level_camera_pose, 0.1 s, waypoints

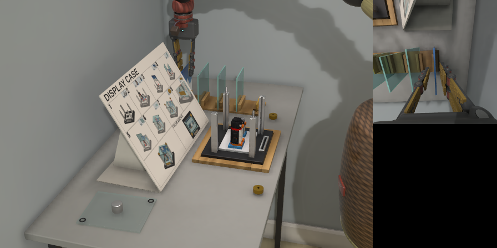R -24 670 1668, 0 100 0, -95 0 30, 28. Base. Camera 794, -1 47 88, 100 3 0
R494667667500600500405500530028 B500500500

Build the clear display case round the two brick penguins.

R494668667500600500404500529000 B500499500
